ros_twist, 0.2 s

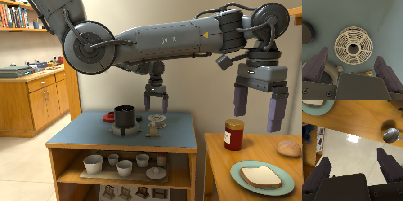R 538 -384 1108, 0 0 -100, 0 -100 0, 94. L 522 241 937, 0 0 -100, 60 -80 0, 94. Base. Camera 155 -770 1298, 31 91 -28, 95 -33 -2

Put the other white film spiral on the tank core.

right_twist: {linear: {x: 0.000, y: 0.000, z: 0.000}, angular: {x: 0.00, y: 0.00, z: 0.00}}
right_gripper: {position: 0.094}
left_twist: {linear: {x: 0.013, y: -0.002, z: -0.026}, angular: {x: 0.00, y: 0.00, z: 0.00}}
left_gripper: {position: 0.094}
cmd_vel: {linear: {x: 0.000, y: 0.000}, angular: {z: 0.00}}
